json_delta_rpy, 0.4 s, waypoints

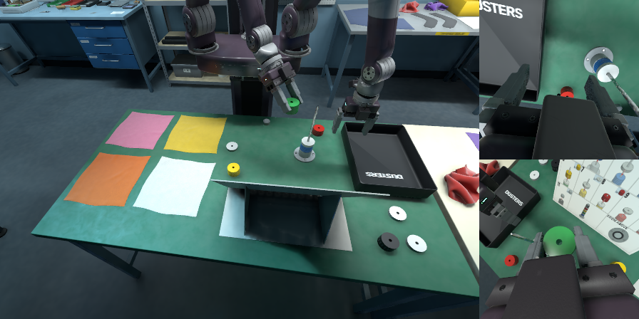R 384 182 1088, 47 54 -70, 75 -66 0, 48. L 347 403 969, 0 0 -100, 0 -100 0, 94. Base. Camera 981 114 1503, -64 -12 -76, -14 99 -4

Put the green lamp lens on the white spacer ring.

{"right": {"position": {"x": -51.1, "y": 94.3, "z": 1.7}, "rotation": {"roll": 0.6, "pitch": 0.2, "yaw": 10.8}, "grip": 0.41}, "left": {"position": {"x": 0.2, "y": 0.2, "z": -0.2}, "rotation": {"roll": 0.0, "pitch": -0.1, "yaw": 0.0}}, "base": {"forward": 0.2, "left": 0.0, "turn_left": 0.0}}
